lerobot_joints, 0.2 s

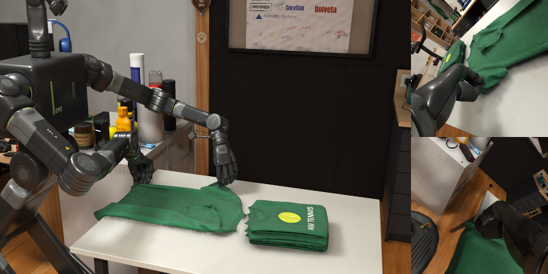R joints 54 8 -93 104 48 -56 8, 246 155 821, 0 -2 -100, 1 100 -2, 0, tips 16 49 121, 19 58 126, 4 53 124, -12 49 122, -27 51 109. L joints 50 43 -57 72 92 -52 -59, 555 232 832, 15 -2 -99, -39 92 -8, 0, tips 15 -53 119, 25 -51 125, 4 -51 123, -13 -48 121, -28 -50 109. Torso joints 336. Base. Camera 985 -1254 1531, -30 90 -32, 95 32 0
{"right_j1.pos": 54.5, "right_j2.pos": 8.3, "right_j3.pos": -92.6, "right_j4.pos": 104.4, "right_j5.pos": 48.2, "right_j6.pos": -55.7, "right_j7.pos": 8.5, "right_grip.pos": 0, "right_thumb_x.pos": 16.1, "right_thumb_y.pos": 48.7, "right_thumb_z.pos": 121.1, "right_index_x.pos": 19.2, "right_index_y.pos": 57.8, "right_index_z.pos": 126.0, "right_middle_x.pos": 4.0, "right_middle_y.pos": 52.6, "right_middle_z.pos": 124.3, "right_ring_x.pos": -12.4, "right_ring_y.pos": 49.3, "right_ring_z.pos": 121.9, "right_little_x.pos": -27.1, "right_little_y.pos": 51.1, "right_little_z.pos": 109.5, "left_j1.pos": 50.3, "left_j2.pos": 42.6, "left_j3.pos": -56.8, "left_j4.pos": 71.7, "left_j5.pos": 92.0, "left_j6.pos": -52.1, "left_j7.pos": -59.1, "left_grip.pos": 0, "left_thumb_x.pos": 15.2, "left_thumb_y.pos": -52.6, "left_thumb_z.pos": 119.2, "left_index_x.pos": 25.4, "left_index_y.pos": -51.2, "left_index_z.pos": 124.7, "left_middle_x.pos": 4.2, "left_middle_y.pos": -50.6, "left_middle_z.pos": 123.3, "left_ring_x.pos": -12.9, "left_ring_y.pos": -48.4, "left_ring_z.pos": 121.4, "left_little_x.pos": -27.8, "left_little_y.pos": -50.2, "left_little_z.pos": 109.4, "t1.pos": 336.0, "forward.pos": 0.0, "left.pos": 0.0, "turn_left.pos": 0.0}

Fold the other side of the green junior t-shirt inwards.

{"right_j1.pos": 54.3, "right_j2.pos": 9.4, "right_j3.pos": -92.1, "right_j4.pos": 105.8, "right_j5.pos": 47.9, "right_j6.pos": -54.9, "right_j7.pos": 8.5, "right_grip.pos": 0, "right_thumb_x.pos": 18.4, "right_thumb_y.pos": 68.4, "right_thumb_z.pos": 110.1, "right_index_x.pos": 19.6, "right_index_y.pos": 38.4, "right_index_z.pos": 117.9, "right_middle_x.pos": 4.9, "right_middle_y.pos": 47.0, "right_middle_z.pos": 121.7, "right_ring_x.pos": -12.4, "right_ring_y.pos": 50.0, "right_ring_z.pos": 121.9, "right_little_x.pos": -27.0, "right_little_y.pos": 51.1, "right_little_z.pos": 109.5, "left_j1.pos": 51.9, "left_j2.pos": 43.0, "left_j3.pos": -57.5, "left_j4.pos": 73.7, "left_j5.pos": 90.3, "left_j6.pos": -53.6, "left_j7.pos": -56.9, "left_grip.pos": 0, "left_thumb_x.pos": 18.3, "left_thumb_y.pos": -68.4, "left_thumb_z.pos": 111.3, "left_index_x.pos": 20.1, "left_index_y.pos": -37.8, "left_index_z.pos": 118.1, "left_middle_x.pos": 4.7, "left_middle_y.pos": -46.2, "left_middle_z.pos": 121.2, "left_ring_x.pos": -12.9, "left_ring_y.pos": -48.7, "left_ring_z.pos": 121.4, "left_little_x.pos": -27.6, "left_little_y.pos": -50.7, "left_little_z.pos": 109.4, "t1.pos": 336.0, "forward.pos": 0.0, "left.pos": 0.0, "turn_left.pos": 0.0}
